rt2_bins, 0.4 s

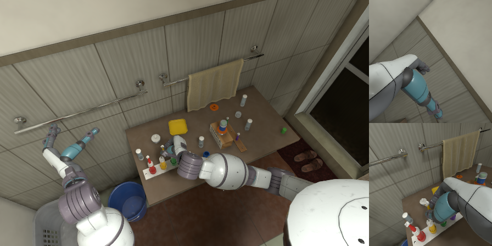R 654 125 206, 42 50 -76, 73 -68 -5, 0, tips 22 43 153, 24 70 155, 8 55 80. L 680 407 525, 85 -52 -10, -52 -86 3, 119, tips 21 13 152, 30 -130 154, 6 -130 154. Base. Camera 176 224 1106, 53 -23 -82, -42 -91 -2

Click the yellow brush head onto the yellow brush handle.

0 130 140 118 129 128 131 255 129 132 127 129 124 127 129 128 128 128 128 128 128 128 128 0 128 128 128 128 128 128 128 128 128 128 128 128
